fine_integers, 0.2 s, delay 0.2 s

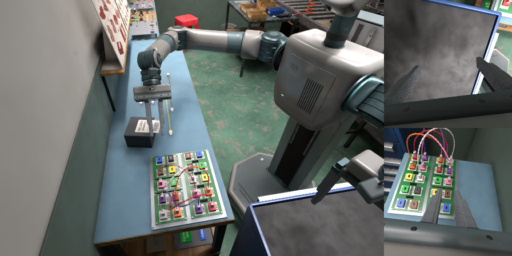R 665 -129 966, 25 67 -70, 94 -35 0, 27. L 452 399 1063, 0 0 -100, 0 -100 0, 128. Base. Camera 805 403 1509, -33 -63 -70, -88 47 -1
66480,-12890,96582,-20908,-14575,-8766,2679,45246,39919,106316,31408,-1,-43,12800,0,0,0

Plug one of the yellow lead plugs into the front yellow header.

59190,-19972,92783,-20837,-13579,-9766,2679,45228,39882,106337,31414,0,-49,12800,0,7,4
